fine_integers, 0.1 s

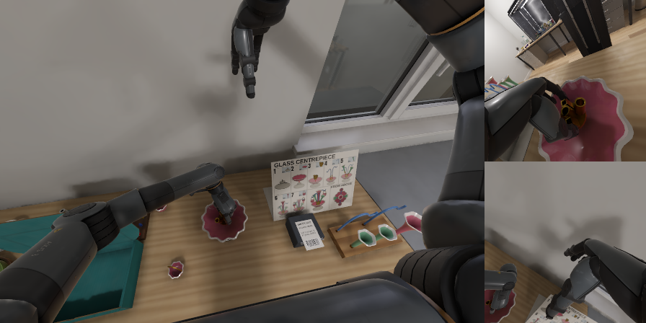R 488 -84 652, 0 0 -100, 100 0 0, 96, tips 17 -13 122, 29 106 123, 6 107 125, -18 107 121. L 446 4 104, 0 -1 -100, 83 56 0, 31, tips 18 -14 124, 26 -78 125, 6 -44 64, -13 -42 57. Base. Head -10 48. Camera 128 -14 797, 66 -12 -74, -18 -98 0
48829,-8408,65186,22205,22223,-1,9600,1683,-1271,12193,2906,10595,12350,560,10699,12461,-1797,10678,12108,44572,421,10380,14695,27693,-57,3066,1848,-1413,12364,2641,-7843,12487,560,-4416,6404,-1347,-4199,5682,0,0,0,-1760,8383

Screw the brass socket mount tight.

48858,-8372,65182,22206,22230,2,9600,1682,-1267,12195,2905,10594,12350,560,10697,12462,-1797,10676,12109,44508,532,10067,17626,25934,-68,1582,2239,-5246,11243,2339,-4023,11191,560,-4418,6394,-1324,-4124,5722,-18,0,4,-1764,8383
